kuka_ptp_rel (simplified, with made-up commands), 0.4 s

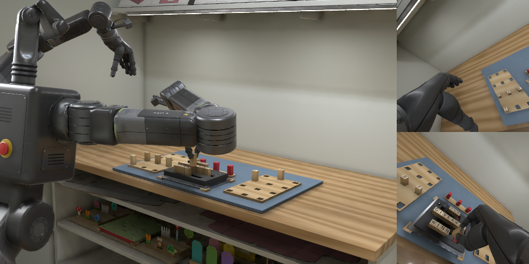R joints 99 80 -79 134 64 -83 66, 428 -324 111, 0 0 -100, 98 -21 0, 4, tips 15 33 124, 16 58 125, 7 45 63, -10 44 55, -22 42 51. L joints 129 17 -77 85 82 -100 67, 514 17 345, 0 0 -100, -100 0 0, 96, tips 15 12 123, 21 -106 124, 4 -106 125, -13 -107 122, -28 -104 102. Torso joints 186. Base. Camera -835 -1013 466, 87 46 -19, 48 -88 2

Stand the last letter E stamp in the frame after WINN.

R: PTP_REL {A1 -1.97, A2 0.16, A3 -1.17, A4 1.87, A5 -4.73, A6 0.49, A7 3.62}
R: GRIP(0.0)
